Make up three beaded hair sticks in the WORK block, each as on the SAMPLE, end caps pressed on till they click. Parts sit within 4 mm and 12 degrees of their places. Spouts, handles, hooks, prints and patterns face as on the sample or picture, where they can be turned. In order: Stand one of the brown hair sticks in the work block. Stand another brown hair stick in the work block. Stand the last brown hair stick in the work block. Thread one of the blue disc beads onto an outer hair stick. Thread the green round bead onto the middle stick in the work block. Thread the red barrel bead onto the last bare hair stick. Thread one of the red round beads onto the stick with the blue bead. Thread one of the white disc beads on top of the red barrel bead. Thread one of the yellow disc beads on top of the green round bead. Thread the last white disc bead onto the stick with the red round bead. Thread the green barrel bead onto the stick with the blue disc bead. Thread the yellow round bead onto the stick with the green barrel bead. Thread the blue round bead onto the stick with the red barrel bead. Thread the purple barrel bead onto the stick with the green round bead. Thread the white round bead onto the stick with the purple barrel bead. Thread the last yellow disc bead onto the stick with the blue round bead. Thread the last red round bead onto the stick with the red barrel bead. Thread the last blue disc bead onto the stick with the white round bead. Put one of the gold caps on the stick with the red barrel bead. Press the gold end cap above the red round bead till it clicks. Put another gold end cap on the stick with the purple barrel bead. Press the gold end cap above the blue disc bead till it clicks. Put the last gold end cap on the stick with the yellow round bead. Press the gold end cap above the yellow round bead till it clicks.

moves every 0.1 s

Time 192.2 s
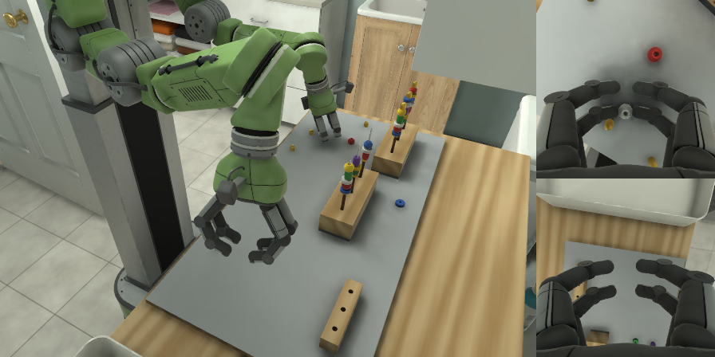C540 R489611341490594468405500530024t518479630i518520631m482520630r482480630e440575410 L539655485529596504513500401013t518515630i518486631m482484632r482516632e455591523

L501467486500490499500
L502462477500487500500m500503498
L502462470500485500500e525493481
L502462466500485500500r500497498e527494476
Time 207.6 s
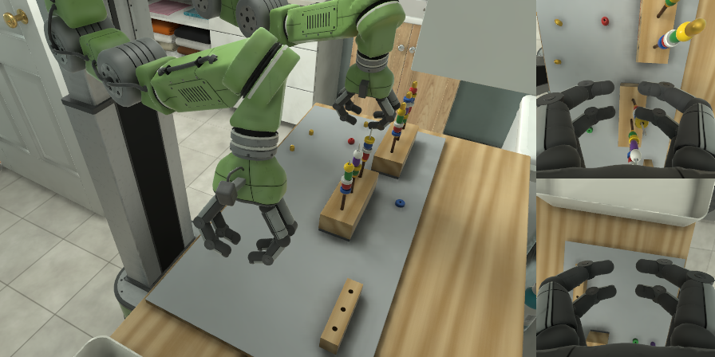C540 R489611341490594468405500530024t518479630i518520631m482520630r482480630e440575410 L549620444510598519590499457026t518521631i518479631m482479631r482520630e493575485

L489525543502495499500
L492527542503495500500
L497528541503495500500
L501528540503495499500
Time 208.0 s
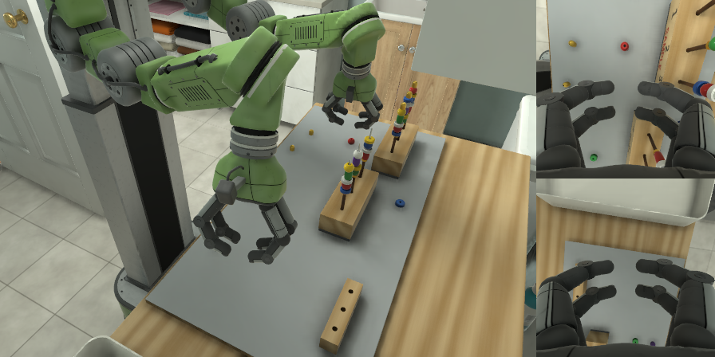C540 R489611341490594468405500530024t518479630i518520631m482520630r482480630e440575410 L547632462509597522593500464026t518521631i518479631m482479631r482520630e485584497

L504529539503495499500
L508530537503495499500
L512530535502496499500
L515528532502496499500
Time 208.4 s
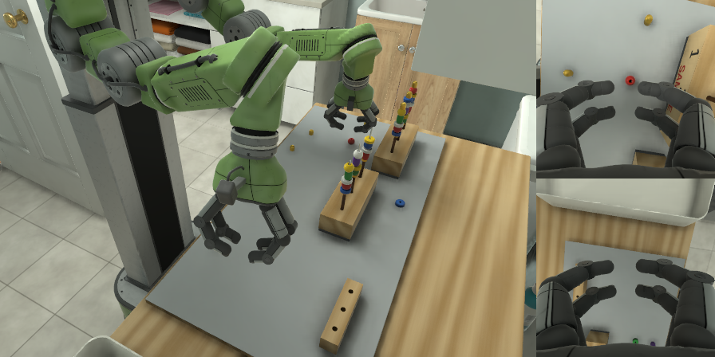C540 R489611341490594468405500530024t518479630i518520631m482520630r482480630e440575410 L551645477508596526596500470026t518521631i518479631m482479631r482520630e483592504

L513521525502497499500
L509514517501498499500
L504507508
hold
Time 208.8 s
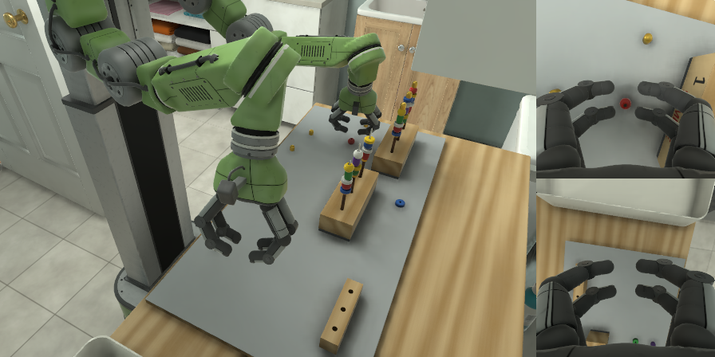C540 R489611341490594468405500530024t518479630i518520631m482520630r482480630e440575410 L555650483508596528596500473026t518521631i518479631m482479631r482520630e484595506

hold
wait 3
L500500501
hold
L499500500
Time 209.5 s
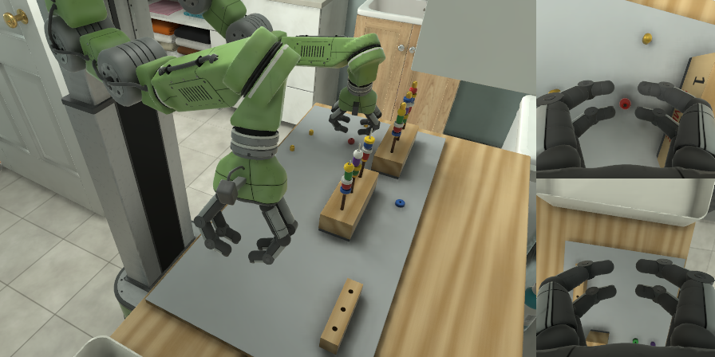C540 R489611341490594468405500530024t518479630i518520631m482520630r482480630e440575410 L555650483508596528596500473026t518521631i518479631m482479631r482520630e484595506

hold
hold
hold
L500505501
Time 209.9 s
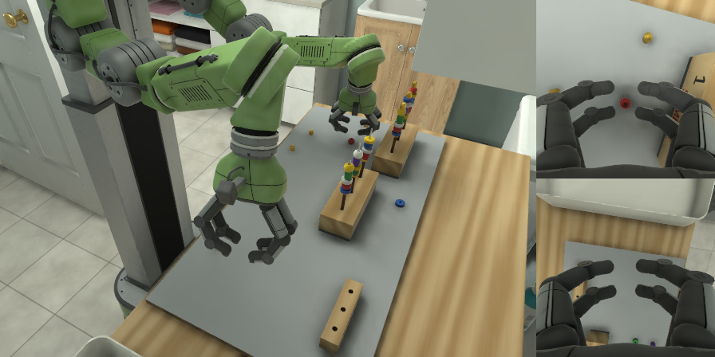C540 R489611341490594468405500530024t518479630i518520631m482520630r482480630e440575410 L555651483508596528596499473026t518521631i518479631m482479631r482520630e484595506

L500511501
L499513501
L499513501500499500500
L499512501
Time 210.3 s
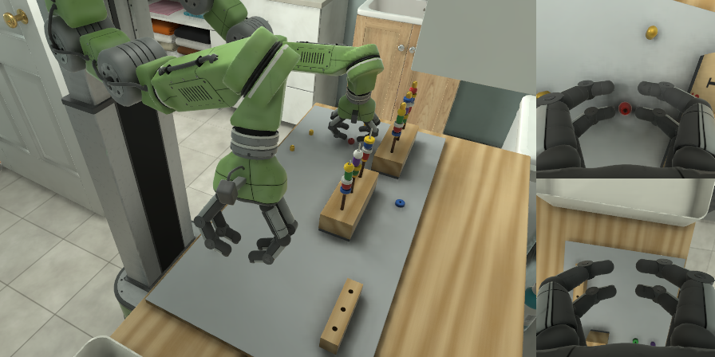C540 R489611341490594468405500530024t518479630i518520631m482520630r482480630e440575410 L555657483508596528596500474026t518521631i518479631m482479631r482520630e484597506

L499510501500500500500
L499506501
hold
hold
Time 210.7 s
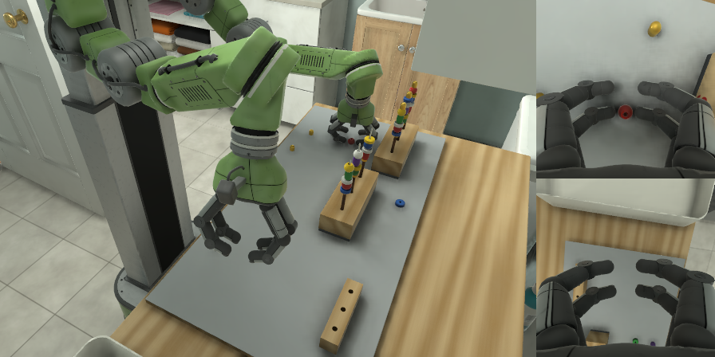C540 R489611341490594468405500530024t518479630i518520631m482520630r482480630e440575410 L555659483508596528596500473026t518521631i518479631m482480630r482520630e484598506

Lt500497500i500503500m500502500r500498500
Lt500495500i500505500m500505500r500495500
Lt500495500i500505500
Lt500499500i500501500m500501500r500499500
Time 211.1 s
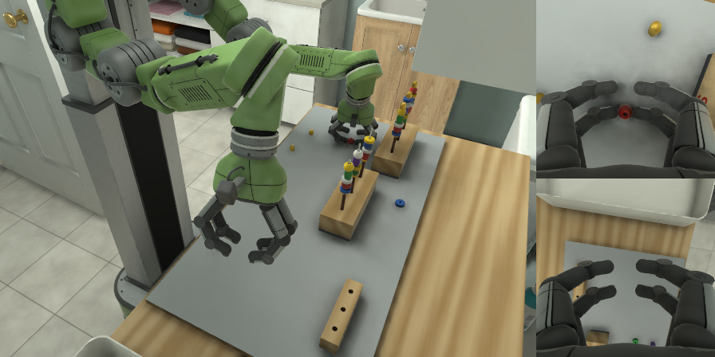C540 R489611341490594468405500530024t518479630i518520631m482520630r482480630e440575410 L555659483508596528596500473017t518516630i518484630m482483630r482517630e484598506

Lt500496497i500508496m500508496r500492496
Lt500490493i500518489m500517489r500482489
Lt500485490i500524483m500525483r500475483
Lt500491495i500514491m500521487r500479487
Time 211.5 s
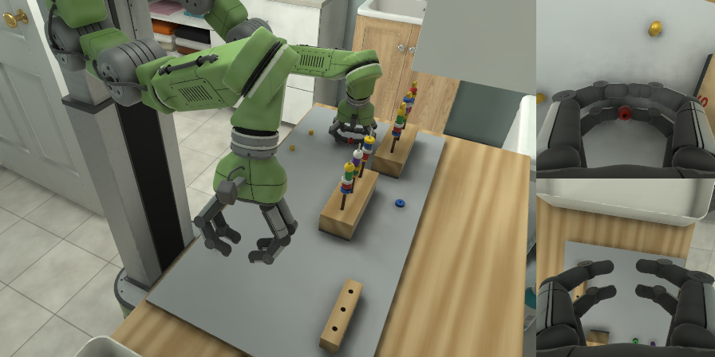C540 R489611341490594468405500530024t518479630i518520631m482520630r482480630e440575410 L555659483508596528596500473000t518508625i518496623m482486628r482513628e484598506

Lt500506505i500490507m500500503r500501503
Lm500499503r500502504
Lt500506505i500490506m500500502r500502503
hold
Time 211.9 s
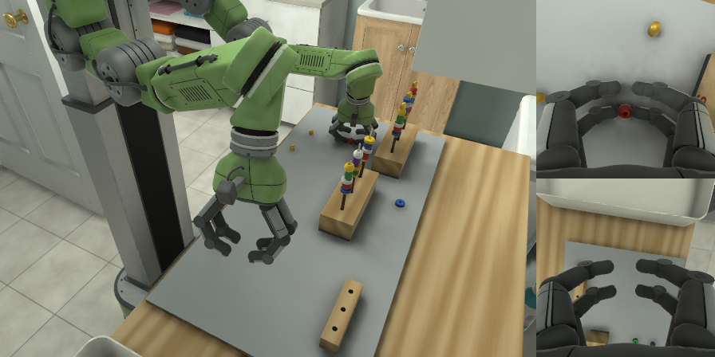C540 R489611341490594468405500530024t518479630i518520631m482520630r482480630e440575410 L555659483508596528596500473012t518514630i518486630m482484631r482516631e484598506

hold
hold
Lr500499500
hold
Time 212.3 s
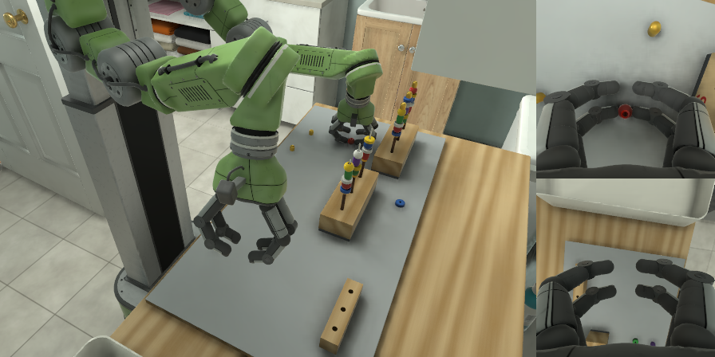C540 R489611341490594468405500530024t518479630i518520631m482520630r482480630e440575410 L555659483508596528596500473013t518515631i518485631m482484631r482516631e484598506

Lm500502500
L500498501
L500491501r500498500
L499483501m500502499r500498499
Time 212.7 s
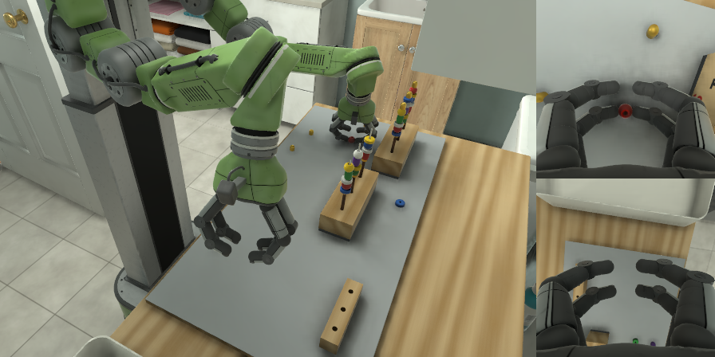C540 R489611341490594468405500530024t518479630i518520631m482520630r482480630e440575410 L555656483508596528596500473013t518515631i518485631m482484632r482516632e484598506

L499474500500501500500
L499467498500502500500r500497499
L499460492501503500500m500503498r500497499
L499456484501504500500r500497498
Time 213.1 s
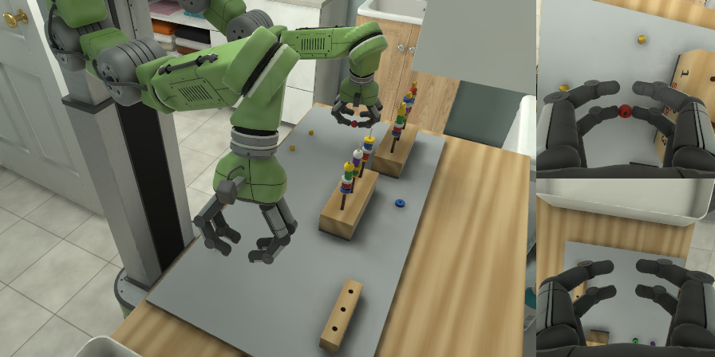C540 R489611341490594468405500530024t518479630i518520631m482520630r482480630e440575410 L555643482509596528596500471013t518515631i518485631m482484631r482516632e484593505

L498457475500504500500
L497462468500504501500
L497466462500504501500m500503498
L497470459500504500500
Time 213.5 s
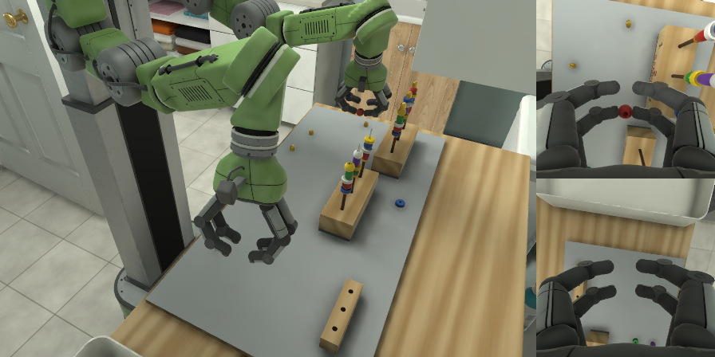C540 R489611341490594468405500530024t518479630i518520631m482520630r482480630e440575410 L554625466511596528593500464013t518515631i518485631m482485631r482516631e488582498

L496473458500504500500
L496473457500504500500r500497498
L496474457500504500500r500496498
L496475457499504500500
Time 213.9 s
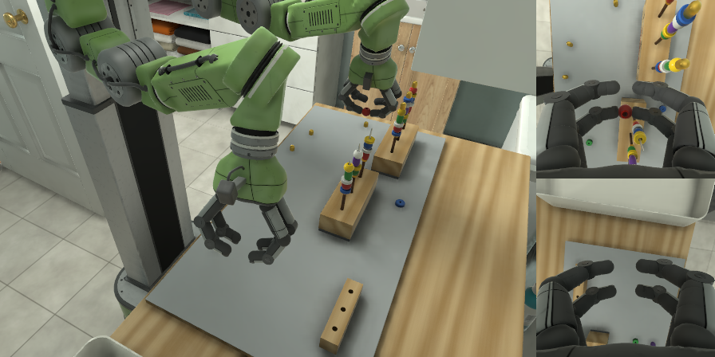C540 R489611341490594468405500530024t518479630i518520631m482520630r482480630e440575410 L553614446512595528591500458013t518515631i518485631m482485631r482515630e493572486

L496477457499504500500
L496483461499503500500
L497493470499502500500m500504498
L498500482499502500500
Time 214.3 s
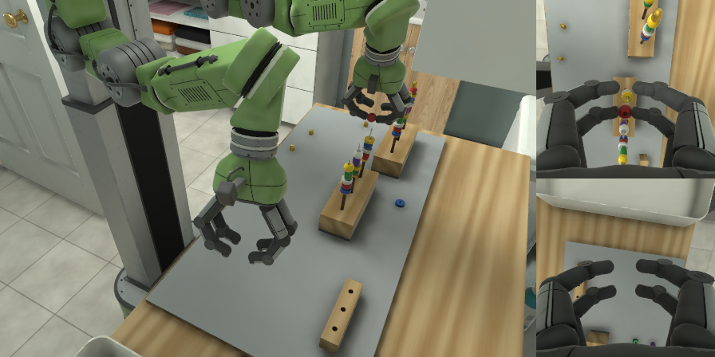C540 R489611341490594468405500530024t518479630i518520631m482520630r482480630e440575410 L552609431513595527589501455013t518515631i518485631m482485631r482515630e496564474

L499501494
hold
L499500502r500496499
hold
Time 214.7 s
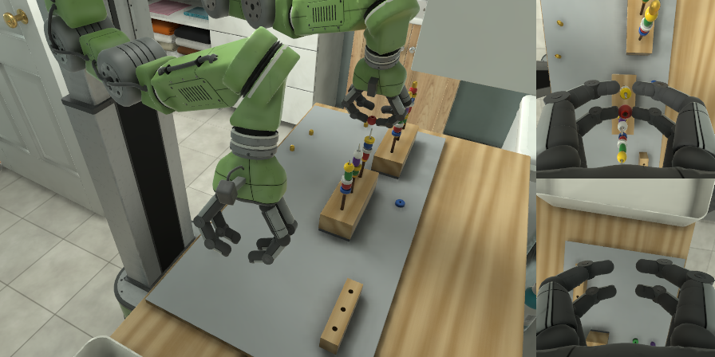C540 R489611341490594468405500530024t518479630i518520631m482520630r482480630e440575410 L552609430513596526589500454013t518515631i518485631m482485630r482515631e497565473

hold
L500499501
L500500503
L502503506r500495498
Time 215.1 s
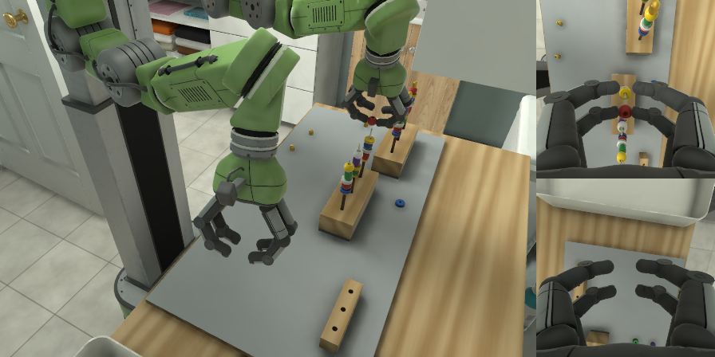C540 R489611341490594468405500530024t518479630i518520631m482520630r482480630e440575410 L552609430513596526589500454013t518515631i518485631m482485630r482515631e497565473

L504506509
L504507508m500505499
L503506506
L501506504m500505498
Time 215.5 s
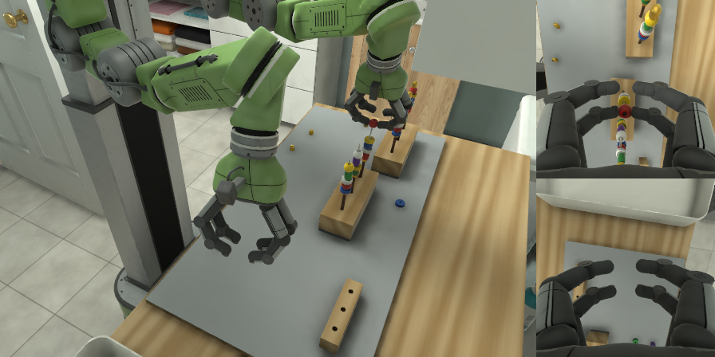C540 R489611341490594468405500530024t518479630i518520631m482520630r482480630e440575410 L554612432513596526589500454013t518515631i518485631m482485631r482515631e497567474

L499506502
L499507501
L499509501
L499512502
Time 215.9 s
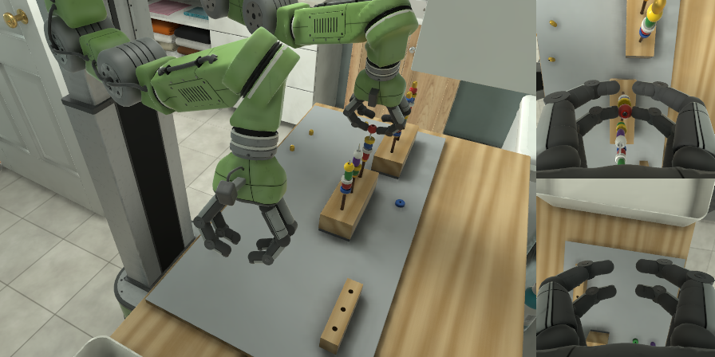C540 R489611341490594468405500530024t518479630i518520631m482520630r482480630e440575410 L554616432513596526589500454013t518515631i518485631m482485631r482515631e497570475

L499512502t500504500i500496500m500501498r500500498
L499507502t500505500i500495500m500498498r500502498
Lm500498498r500503498
Lm500498499r500503499
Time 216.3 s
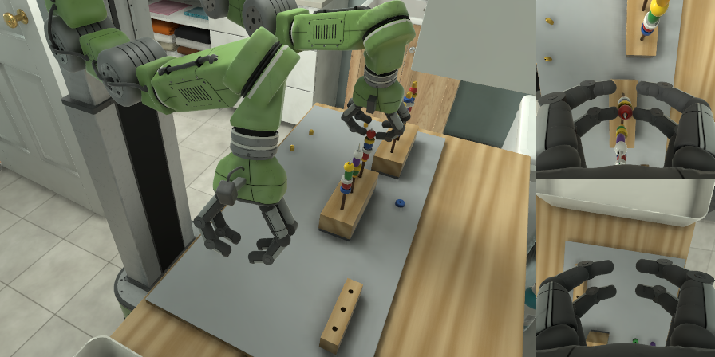C540 R489611341490594468405500530024t518479630i518520631m482520630r482480630e440575410 L553619432513596526589500454022t518519631i518481631m482483629r482517629e497573475

Lm500497500r500503501
Li500499500m500497501
hold
Lm500499501
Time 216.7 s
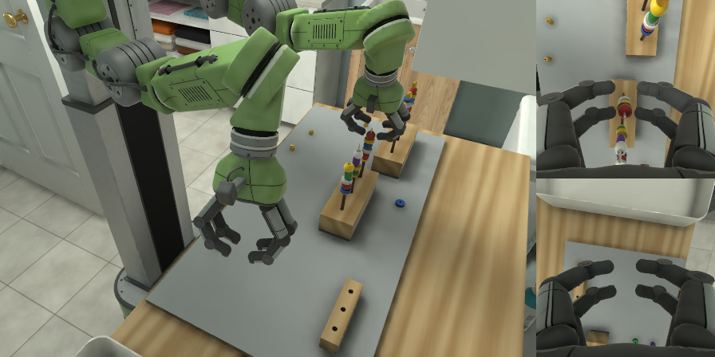C540 R489611341490594468405500530024t518479630i518520631m482520630r482480630e440575410 L553619432513596526589500454024t518520631i518480631m482480630r482520630e497572475

hold
hold
hold
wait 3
L500488502
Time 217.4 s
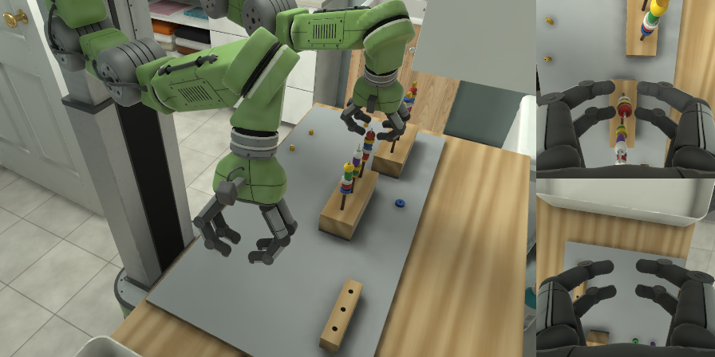C540 R489611341490594468405500530024t518479630i518520631m482520630r482480630e440575410 L553619432513596526589500454024t518520631i518480631m482480630r482520630e497572475

L501478502500501500500t500502500i500498500m500498501r500502501
L506475498500508500500
L513479494500515500500m500498500
L521487489499518500500r500501500
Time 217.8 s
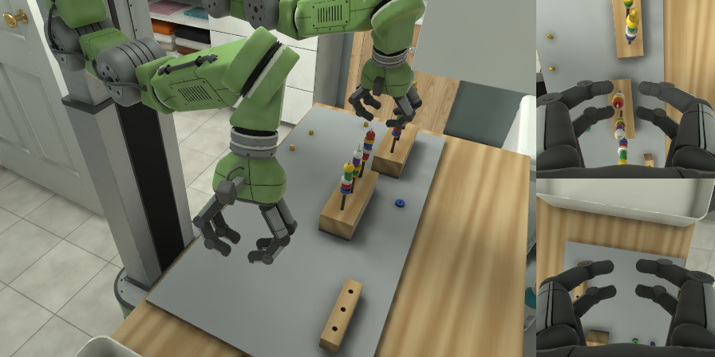C540 R489611341490594468405500530024t518479630i518520631m482520630r482480630e440575410 L558609430517596524581500441027t518522631i518478631m482478631r482521631e498566474

L526496487499518500500
L528502486499519500500
L527507486499519500500
L523513488499519500500
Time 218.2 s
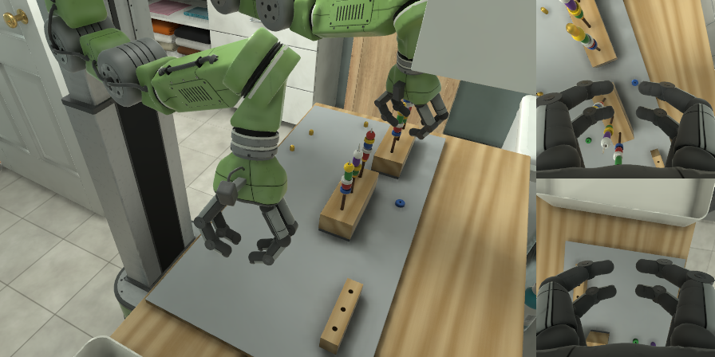C540 R489611341490594468405500530024t518479630i518520631m482520630r482480630e440575410 L570611423522596518562501421028t518522631i518478631m482478631r482522631e505564470

L519519490499519500500
L514524492499519499500
L510526494498519499500
L507528496498519500500
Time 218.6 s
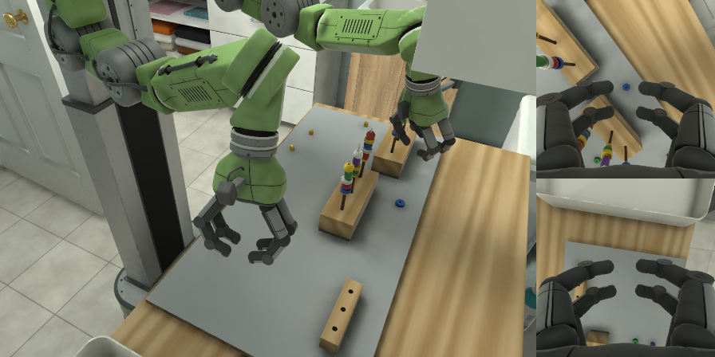C540 R489611341490594468405500530024t518479630i518520631m482520630r482480630e440575410 L576620420525596512540501408028t518522631i518478631m482478631r482522631e507567469

L504530497499519500500
L502531498499519500500
L501530498499520500500
L500529498499519500500
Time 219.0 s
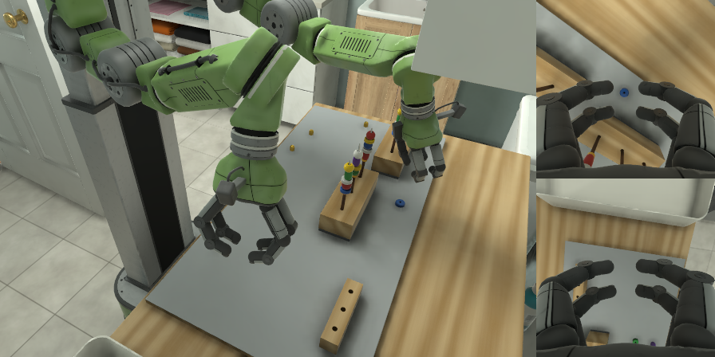C540 R489611341490594468405500530024t518479630i518520631m482520630r482480630e440575410 L577635417527596503509500400028t518522631i518478631m482478631r482522631e507573471

L499530499499519500500
L499529500500519500500
L499527499500518500500
L499522499499514500500
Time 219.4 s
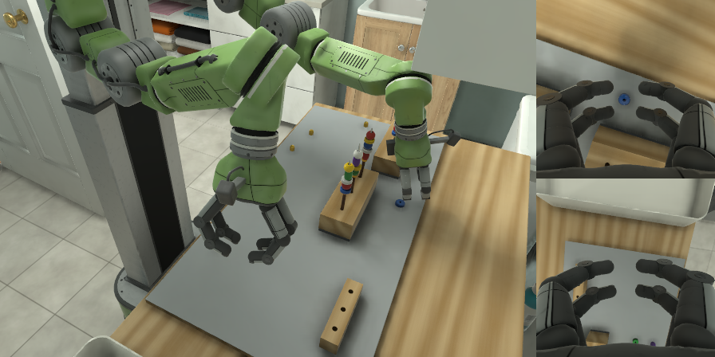C540 R489611341490594468405500530024t518479630i518520631m482520630r482480630e440575410 L577648416526597496481501402028t518522631i518478631m482478631r482522631e507578473

L499515500499510500500
L499507501
hold
L499498501500500500500
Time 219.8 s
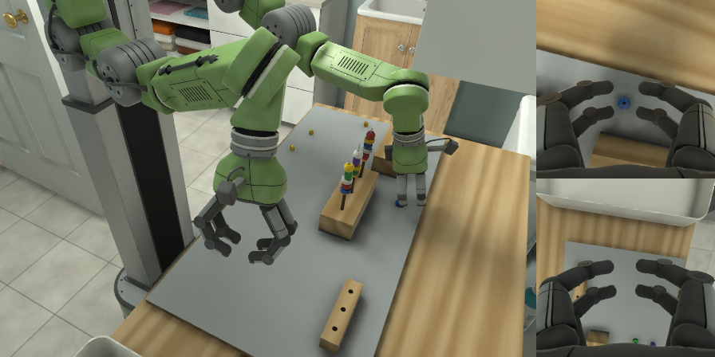C540 R489611341490594468405500530024t518479630i518520631m482520630r482480630e440575410 L577651416525597494475500403028t518522631i518478631m482478631r482522631e507579474

L499498501
hold
L499501502
L499506502
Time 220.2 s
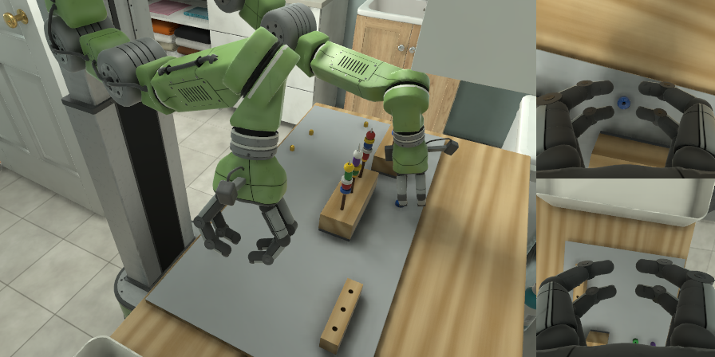C540 R489611341490594468405500530024t518479630i518520631m482520630r482480630e440575410 L577651416525597494475500403028t518522631i518478631m482478631r482522631e507579474

L500511502
L500514503
L500513502
L499512502
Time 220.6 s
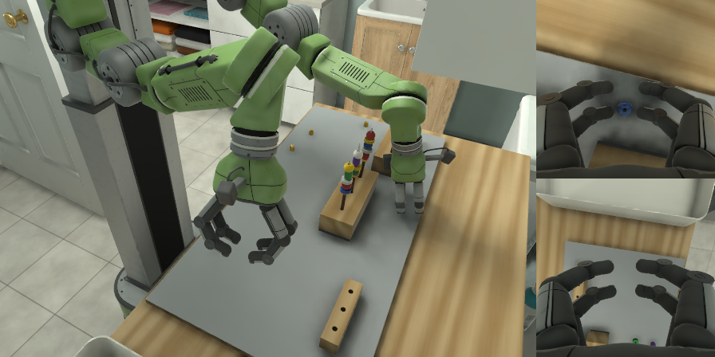C540 R489611341490594468405500530024t518479630i518520631m482520630r482480630e440575410 L578657416525597494475501403028t518522631i518478631m482478631r482522631e508579473

L499510502
hold
hold
L498501502t500497500i500503500m500502501r500498501
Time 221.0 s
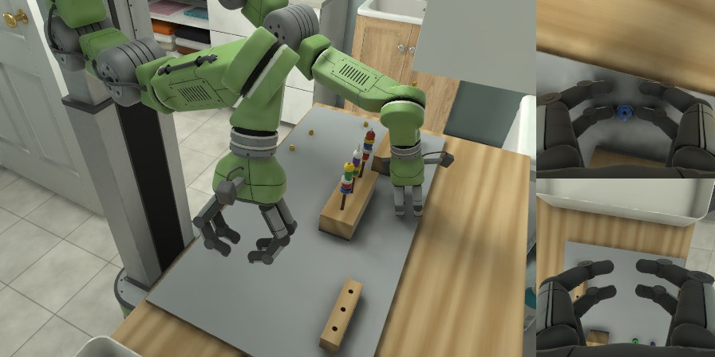C540 R489611341490594468405500530024t518479630i518520631m482520630r482480630e440575410 L578659416525597494475500403028t518522631i518478631m482478630r482521630e508579473

Lt500494500i500505500m500504501r500496501
Li500505500m500505501r500496501
Li500504500m500505500r500496500
Lt500497497i500508496m500508496r500492496
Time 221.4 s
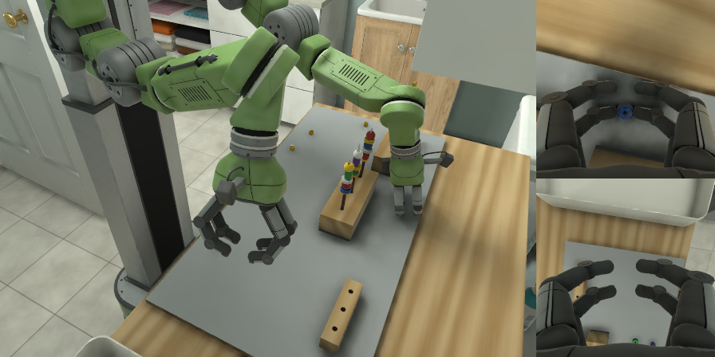C540 R489611341490594468405500530024t518479630i518520631m482520630r482480630e440575410 L577659416525597494475500403016t518516631i518484631m482483630r482517630e508579473

Lt500490493i500518489m500517490r500482490
Lt500486491i500522485m500523485r500477485
Lt500492496i500513493m500519489r500480489
Lt500507505i500489507m500500502r500500502
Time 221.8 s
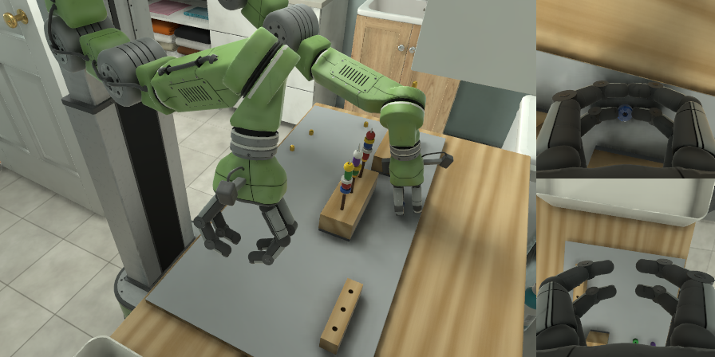C540 R489611341490594468405500530024t518479630i518520631m482520630r482480630e440575410 L577659416525597494475500403000t518508626i518496624m482484629r482516629e508579473

Lm500500503
Lr500501502
Li500495502
Lr500499501
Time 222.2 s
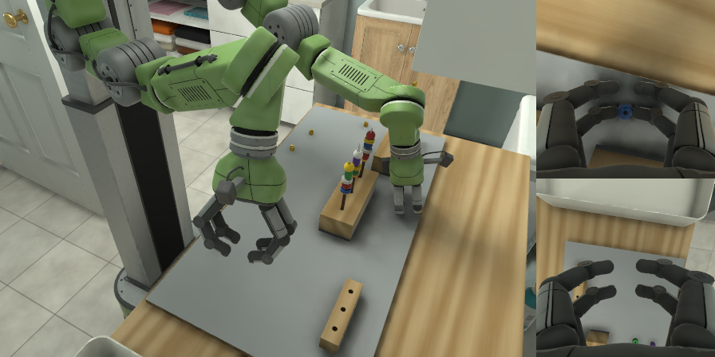C540 R489611341490594468405500530024t518479630i518520631m482520630r482480630e440575410 L577659416525597494475500403014t518515630i518485630m482484631r482517631e508579473

hold
hold
hold
hold
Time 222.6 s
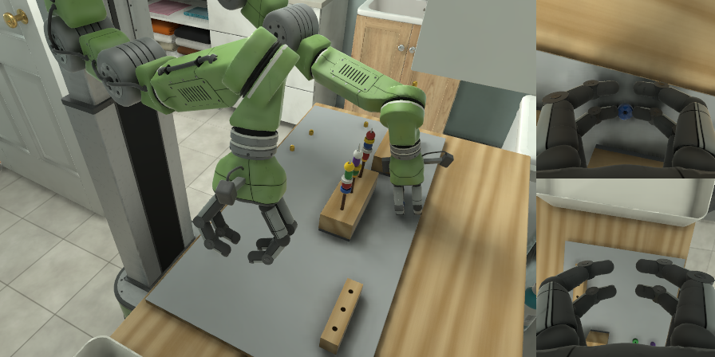C540 R489611341490594468405500530024t518479630i518520631m482520630r482480630e440575410 L577659416525597494475500403015t518516630i518485630m482483631r482517631e508579473

L500494502
L500485502r500498500
L500477501499497500500m500502499
L499475502500493500500
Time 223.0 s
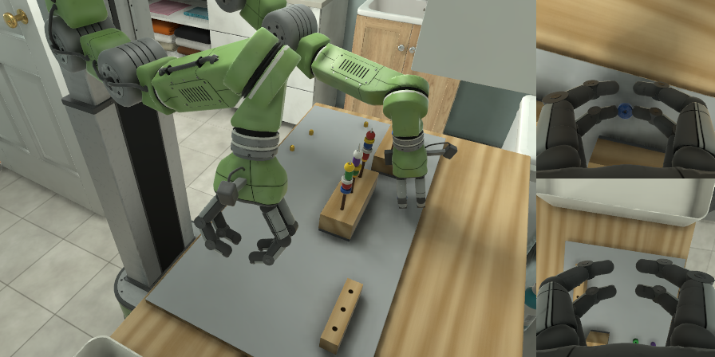C540 R489611341490594468405500530024t518479630i518520631m482520630r482480630e440575410 L578652416525597494478500402015t518516630i518485630m482483632r482517632e507579474

L499471503500488500500m500503499
L498467504500484500500m500503499
L497465504500482500500r500497498
L497465503500482500500m500503498
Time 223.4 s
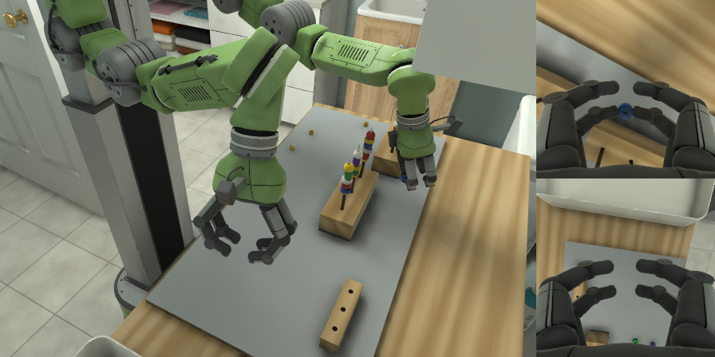C540 R489611341490594468405500530024t518479630i518520631m482520630r482480630e440575410 L577639417526597500502499400015t518516630i518485630m482483632r482516631e506577473

L495465503500482500500
Re501501499 L493465503501482500500e501481493
L490467503501482501500
L488467502500481501500r500497498
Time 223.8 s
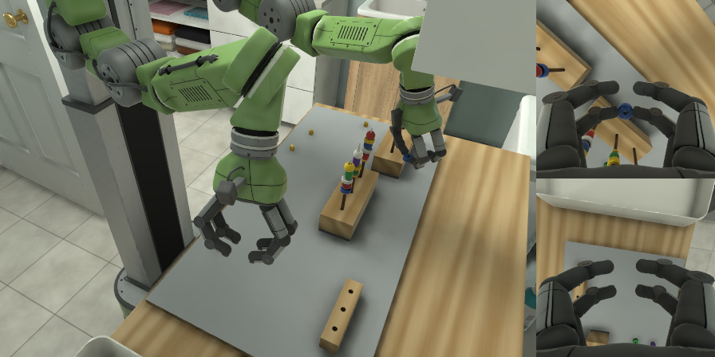C540 R489611341490594468405500530024t518479630i518520631m482520630r482480630e440575410 L574624418525597507529499404015t518516630i518485630m482484631r482516631e506571471

L484469501500481500500m500503498
L481470501501482500500
L476474500501482501500r500496498
L472478499501482501500
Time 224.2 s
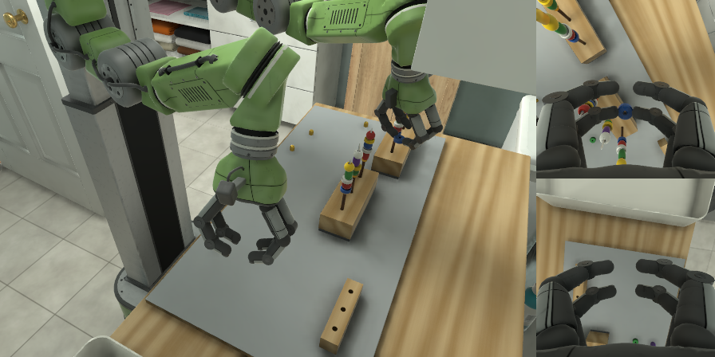C540 R489611341490594468405500530024t518479630i518520631m482520630r482480630e440575410 L566613418523597513551499414015t518516630i518485630m482484630r482516631e503566469

L469484499501482500500
L466489498500482500500
L465496498500482501500
L466500498501482501500m500504498
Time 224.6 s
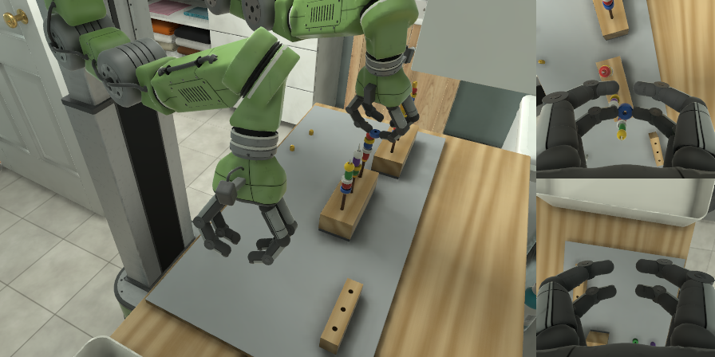C540 R489611341490594468405500530024t518479630i518520631m482520630r482480630e440575410 L550608416518597519575499434015t518516630i518485630m482484630r482516630e497564467

L473502498501486501500
L480503499500491501500
L490502501500495500500m500504499
hold
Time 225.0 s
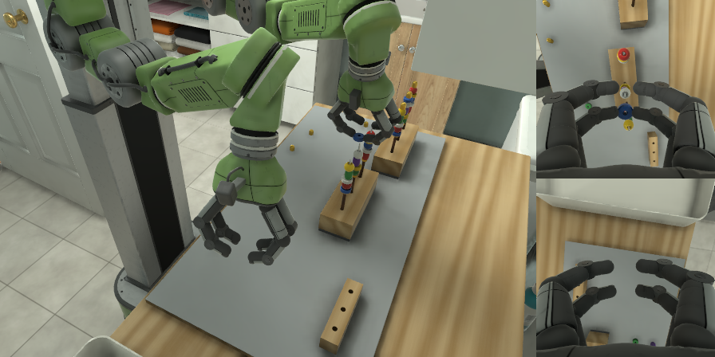C540 R489611341490594468405500530024t518479630i518520631m482520630r482480630e440575410 L544609415515596521582499443015t518516630i518485630m482484630r482516631e494565467

L499499502
Lr500495498
L500500502
L502502505
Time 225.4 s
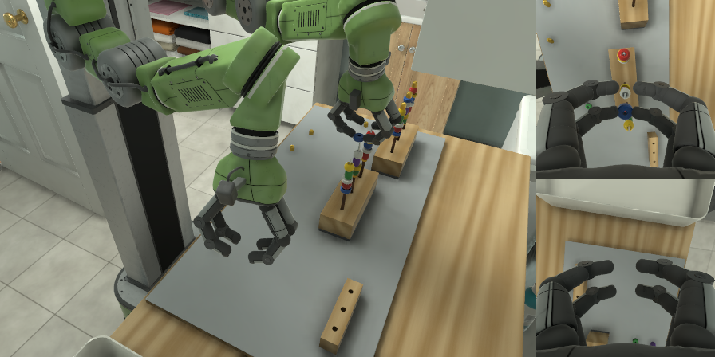C540 R489611341490594468405500530024t518479630i518520631m482520630r482480630e440575410 L544609416515596521582500443015t518516630i518485630m482484631r482516630e494565466

L503505508
L503507508
L503506507m500505498
L502505505
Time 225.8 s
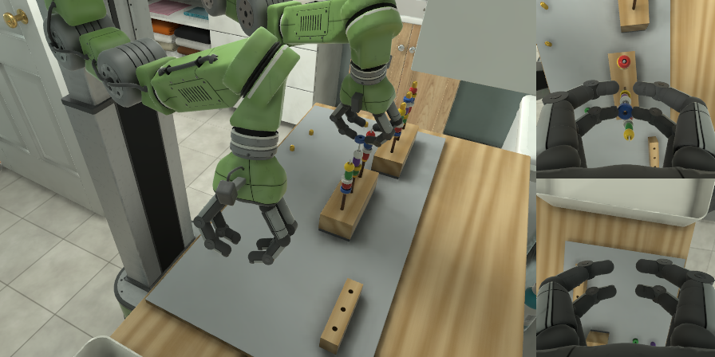C540 R489611341490594468405500530024t518479630i518520631m482520630r482480630e440575410 L545612418515597521582500443015t518516630i518485630m482484631r482516630e494567468

L500505503r500495499
L499506501
L499507501
L500508502
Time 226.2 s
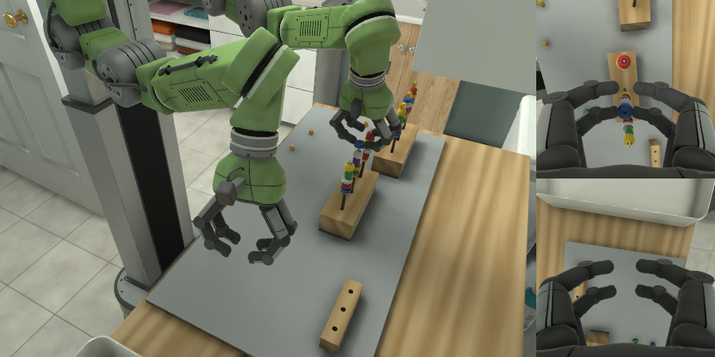C540 R489611341490594468405500530024t518479630i518520631m482520630r482480630e440575410 L545615418515596521582500443015t518516630i518485630m482484631r482516631e494569468

L500509502t500503500i500497500m500502498r500498498
L499506502t500505500i500494500m500499498r500502498
Lm500498498
Lm500497499r500503498
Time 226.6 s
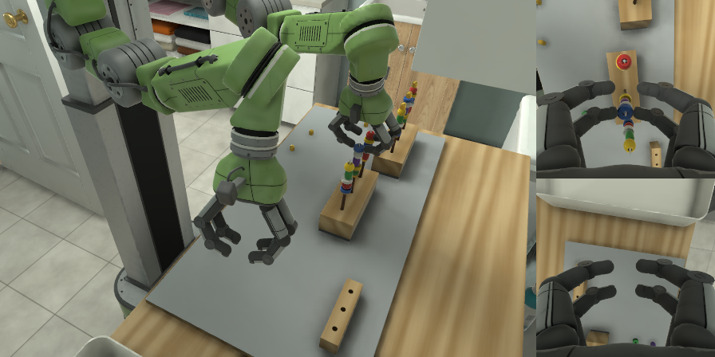C540 R489611341490594468405500530024t518479630i518520631m482520630r482480630e440575410 L545618418515597521582500443025t518520630i518480630m482482629r482518630e494571469

Lm500497500
Lm500497501r500503501
L500500502500500501500
Lm500499501
